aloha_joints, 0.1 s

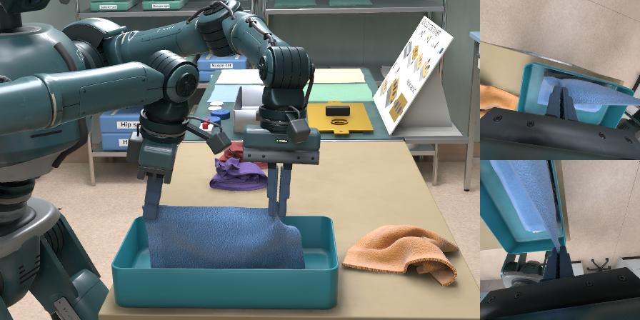R joints 107 40 -97 109 -65 94 -136, 374 -141 166, -23 1 -97, 39 -91 -10, 3. L joints 107 -2 -109 54 121 -80 -16, 542 -55 159, -2 -13 -99, -92 -38 7, 4. Torso joints 365. Base. Camera 912 -1008 576, -39 86 -32, 91 40 -3
[1.866, -0.043, -1.902, 0.936, 2.106, -1.396, -0.274, 0.03, 1.859, 0.700, -1.699, 1.901, -1.129, 1.635, -2.369, 0.02, 0.365, 0.000, 0.000, 0.000]

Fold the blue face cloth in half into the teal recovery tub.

[1.851, -0.085, -1.894, 0.871, 2.103, -1.410, -0.293, 0.00, 1.848, 0.736, -1.692, 1.890, -1.126, 1.641, -2.413, 0.00, 0.365, 0.000, 0.000, 0.000]
